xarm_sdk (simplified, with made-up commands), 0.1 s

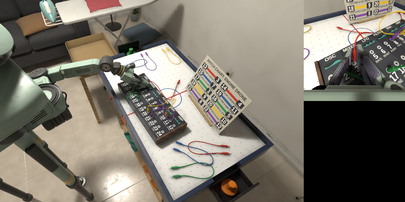R 723 -44 845, 53 -63 -57, -77 -64 0, 11. Base. Camera 151 -593 1660, 47 41 -78, 66 -75 0
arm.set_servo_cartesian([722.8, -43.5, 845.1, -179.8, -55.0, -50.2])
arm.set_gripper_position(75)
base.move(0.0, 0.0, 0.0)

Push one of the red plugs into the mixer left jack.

arm.set_servo_cartesian([721.0, -39.9, 841.1, -180.0, -51.5, -50.1])
arm.set_gripper_position(54)
